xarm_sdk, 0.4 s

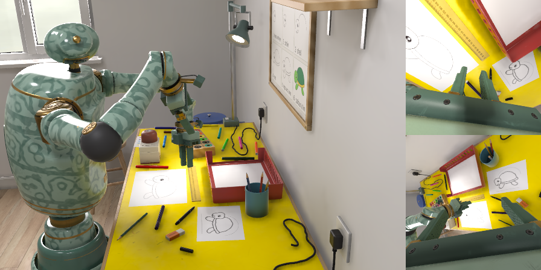R 468 -185 372, 34 45 -83, -1 -88 -47, 110. L 451 18 127, -1 -18 -98, 61 -78 14, 27. Base. Camera 459 -1440 769, 4 94 -35, 100 -5 -4
right.set_servo_cartesian([468.4, -184.5, 371.7, -150.2, -17.1, -9.9])
right.set_gripper_position(850)
left.set_servo_cartesian([450.8, 18.3, 127.1, 172.0, 6.5, 37.1])
left.set_gripper_position(210)
base.move(0.0, 0.0, 0.0)

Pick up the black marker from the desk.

right.set_servo_cartesian([470.6, -182.8, 379.9, -148.5, -16.7, -10.4])
left.set_servo_cartesian([461.4, -80.8, 92.0, 178.2, 18.2, 55.4])
base.move(-0.1, 0.1, 0.0)
